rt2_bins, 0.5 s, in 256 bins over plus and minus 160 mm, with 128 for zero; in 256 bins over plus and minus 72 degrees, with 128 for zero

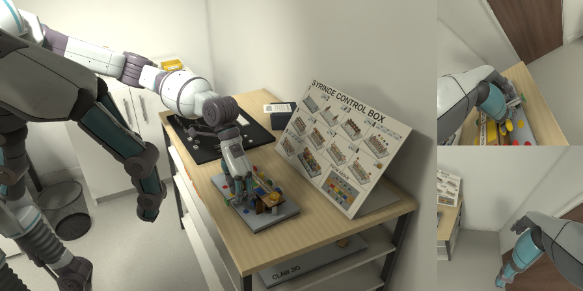R 590 -364 534, 0 0 -100, 100 0 0, 119, tips 21 -14 152, 30 130 154, 6 130 155. L 669 170 62, 0 1 -100, -59 81 1, 24, tips 22 -36 153, 34 -80 155, 9 -80 154. Base. Camera 770 -581 729, -16 82 -54, 99 14 -7

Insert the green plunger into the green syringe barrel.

0 128 128 128 128 128 128 0 128 128 128 128 128 128 128 128 128 128 128 137 128 128 128 200 128 128 128 128 128 128 129 128 129 128 128 128
